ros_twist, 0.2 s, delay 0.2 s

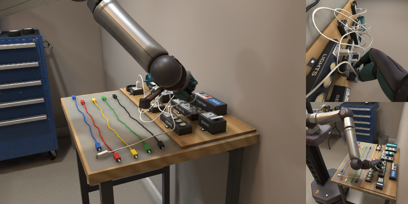R 704 -119 882, 70 0 -71, 14 98 14, 0, tips 12 37 125, 17 55 127, 7 45 63, -10 43 55, -22 42 51. Base. Camera 265 -842 1190, 36 87 -34, 92 -39 -2

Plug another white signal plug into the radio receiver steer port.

twist: {linear: {x: 0.000, y: -0.001, z: 0.003}, angular: {x: 0.01, y: 0.22, z: 0.00}}
gripper: {position: 0.000}
thumb: {thumb_x: -0.003, thumb_y: -0.031, thumb_z: 0.017}
index: {index_x: -0.006, index_y: 0.032, index_z: 0.021}
middle: {middle_x: 0.000, middle_y: 0.000, middle_z: 0.000}
ring: {ring_x: 0.000, ring_y: 0.000, ring_z: 0.000}
little: {little_x: 0.000, little_y: 0.000, little_z: 0.000}
cmd_vel: {linear: {x: 0.000, y: 0.000}, angular: {z: 0.00}}
